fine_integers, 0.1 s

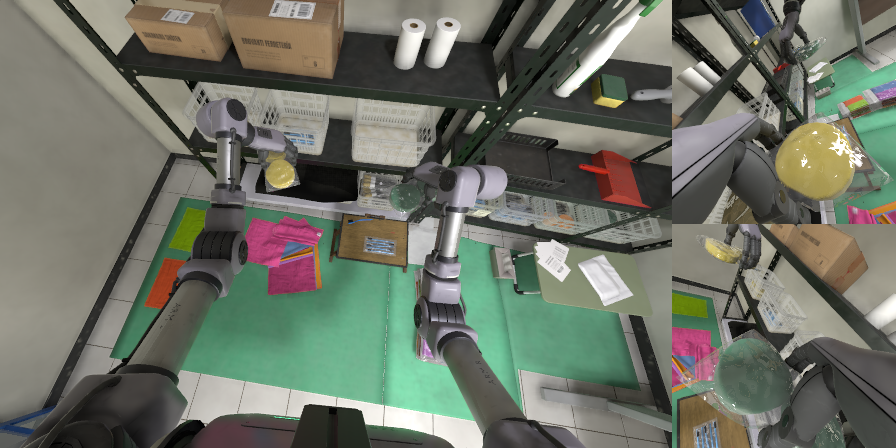R 581 -212 868, 2 2 -100, 81 59 3, 72, tips 16 0 124, 24 87 125, 5 88 126, -14 84 122, -36 83 109. L 646 220 874, 1 -3 -100, -35 94 -3, 74, tips 15 2 124, 24 -87 125, 5 -87 125, -14 -83 122, -36 -83 109. Base. Camera 216 5 1482, 36 3 -93, 8 -100 0
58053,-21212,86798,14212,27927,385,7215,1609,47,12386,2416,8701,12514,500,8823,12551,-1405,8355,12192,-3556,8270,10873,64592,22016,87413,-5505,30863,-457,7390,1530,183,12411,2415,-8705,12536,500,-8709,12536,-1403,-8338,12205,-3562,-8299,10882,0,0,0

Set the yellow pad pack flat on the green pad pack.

58051,-21214,84261,14211,27928,382,5739,1546,424,12400,2408,8429,12534,500,8749,12545,-1422,8139,12169,-3571,8142,10888,64591,22015,84895,-5504,30864,-458,5874,1483,-478,12422,2409,-8447,12554,500,-8664,12533,-1409,-8101,12196,-3533,-8183,10898,-7,-8,0
